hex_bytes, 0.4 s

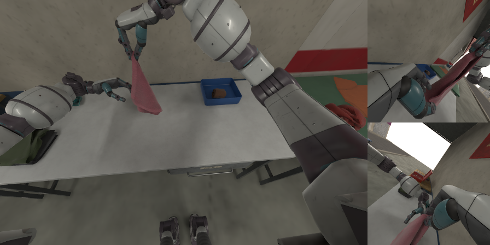R -196 233 490, -29 96 2, -96 -29 5, 0, tips 20 49 154, 31 63 155, 7 63 154. L -300 443 491, 80 31 -51, -54 0 -84, 38, tips 21 -29 153, 30 -87 155, 6 -87 154. Base. Head -6 54. Camera 1485, 0 81 58, 100 0 0

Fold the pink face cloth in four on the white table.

800800800800800800FFF80080080080080080080080080080882492E800800800AD4800800800800800800800800800800800800800800
